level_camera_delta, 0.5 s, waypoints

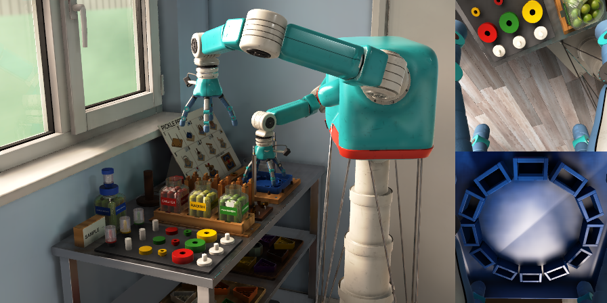R 126 682 2086, 1 100 0, -93 1 -36, 126, tips 0 -79 120, 80 0 119, 0 79 119, -79 0 119. L -58 363 1611, 0 100 0, 5 0 100, 126, tips 0 73 123, 73 0 123, 0 -73 123, -73 0 123. Base. Camera 732, 0 27 96, 100 1 0

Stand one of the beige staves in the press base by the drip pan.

R471410467500460500484t500513504i477500504m500478504r522500504 L500500500 B500500500
